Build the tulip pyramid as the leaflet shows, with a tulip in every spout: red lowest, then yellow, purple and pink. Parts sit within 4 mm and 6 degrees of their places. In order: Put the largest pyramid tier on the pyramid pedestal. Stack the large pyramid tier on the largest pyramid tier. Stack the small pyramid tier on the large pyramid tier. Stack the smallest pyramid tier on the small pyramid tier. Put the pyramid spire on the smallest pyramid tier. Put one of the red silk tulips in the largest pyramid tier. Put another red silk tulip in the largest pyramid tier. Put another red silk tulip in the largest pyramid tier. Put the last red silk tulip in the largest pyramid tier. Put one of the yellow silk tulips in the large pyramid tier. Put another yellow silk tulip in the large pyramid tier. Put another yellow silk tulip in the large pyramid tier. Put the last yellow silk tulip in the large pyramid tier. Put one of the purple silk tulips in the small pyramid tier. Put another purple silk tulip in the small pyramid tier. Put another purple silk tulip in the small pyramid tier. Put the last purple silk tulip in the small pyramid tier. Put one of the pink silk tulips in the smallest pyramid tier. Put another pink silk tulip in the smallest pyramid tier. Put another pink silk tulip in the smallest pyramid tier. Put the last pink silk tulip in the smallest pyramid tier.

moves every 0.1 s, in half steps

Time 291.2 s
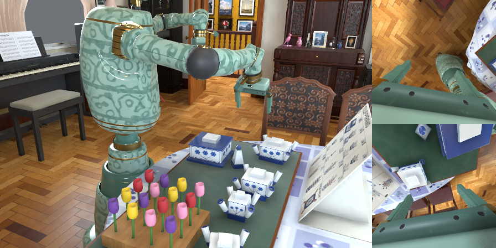C521 R568593536518594529415500553110e512538463 L519569662500600500503500400110e467521711

R516512494499500502500
R534524489494500505500
R550536486490500507500
R560552480487500509500
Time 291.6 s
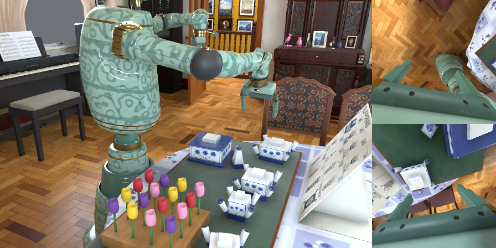C521 R575598533515596525415499553110e515540468 L519569662500600500503500400110e467521711

R563564477487500509500
R555568476488498507500
R542566479488498505500
R527556485
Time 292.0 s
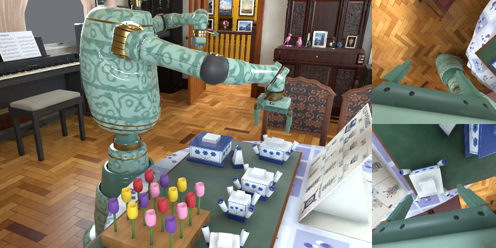C521 R586612529508598517415498552110e522546480 L519569662500600500503500400110e467521711

R515544492496502499500
R507530496
R502518499
R500510500
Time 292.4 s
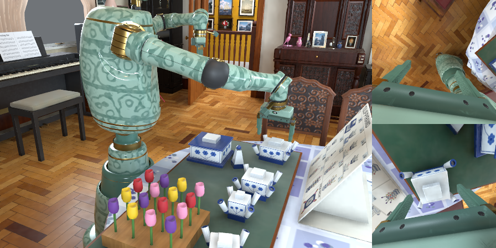C521 R588619528509598515415499553110e522550484 L519569662500600500503500400110e467521711

hold
hold
R500500500
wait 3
R498498499
R500502500
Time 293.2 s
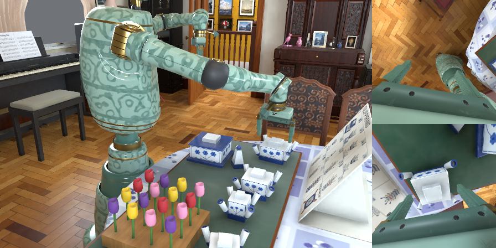C521 R589620528509598515415500553110e522550484 L519569662500600500503500400110e467521711

R506508502
R509512505498498499500
R509516505
R505526504
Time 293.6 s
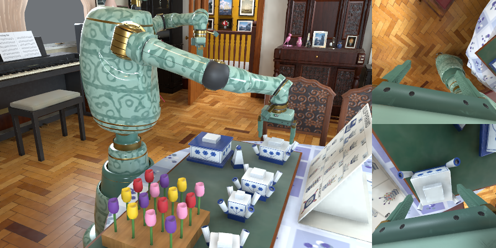C521 R590622529509599514414500552110e523552487 L519569662500600500503500400110e467521711

R502540501e501514517
R500548500
R500546500
R498538499
